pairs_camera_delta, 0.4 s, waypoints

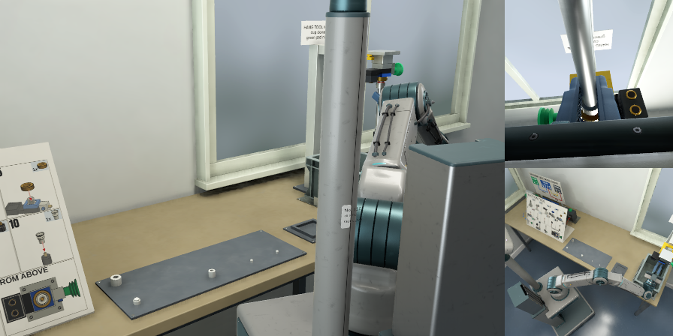R 380 -216 1577, -55 -68 49, -77 18 -61, 15. Base. Camera 610, 1 -96 -29

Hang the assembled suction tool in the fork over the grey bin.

position x=-6 y=-4 z=+6 rotation rx=+0.1 ry=+0.0 rz=+0.2 grip=-15 | base forward=+0 left=+0 turn_left=+0.0
